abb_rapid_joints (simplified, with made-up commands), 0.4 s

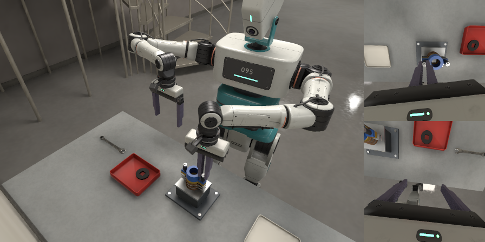R joints 105 61 -91 124 -77 95 -109, 361 -241 1037, 0 0 -100, -12 -99 0, 116. L joints 98 8 -93 66 -82 92 -119, 531 23 1017, -1 0 -100, 5 -100 0, 12. Torso joints 395. Base. Camera 1011 228 1671, -66 -41 -63, -53 85 1
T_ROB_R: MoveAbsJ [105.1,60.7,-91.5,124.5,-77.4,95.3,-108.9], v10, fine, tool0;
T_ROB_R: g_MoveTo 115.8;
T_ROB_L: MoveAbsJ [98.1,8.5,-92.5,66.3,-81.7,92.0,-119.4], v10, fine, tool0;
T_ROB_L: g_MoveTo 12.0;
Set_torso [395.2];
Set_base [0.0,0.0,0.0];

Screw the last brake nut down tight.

T_ROB_L: MoveAbsJ [97.4,8.5,-91.4,66.8,-83.2,92.6,-148.4], v20, fine, tool0;
T_ROB_L: g_MoveTo 27.0;
Set_base [0.2,-0.1,0.0];
